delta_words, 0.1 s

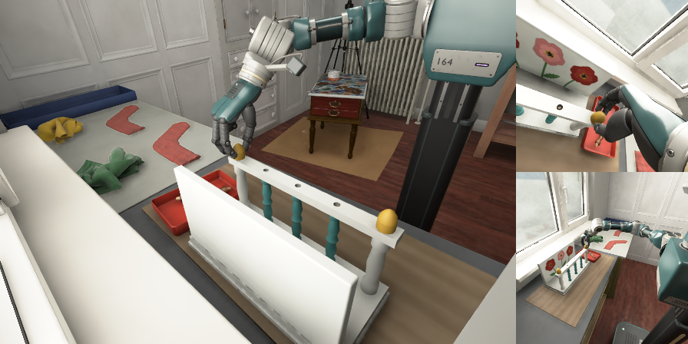R -58 277 517, 0 100 1, -84 0 -55, 18, tips 12 29 124, 24 62 125, 6 62 126, -10 41 57, -22 41 51. Base. Camera 484, -3 55 84, 100 5 0

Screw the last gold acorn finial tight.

R right 0 ccw 8 close 13t500504499i499499500m500499499r500500500l501500500 B500500500
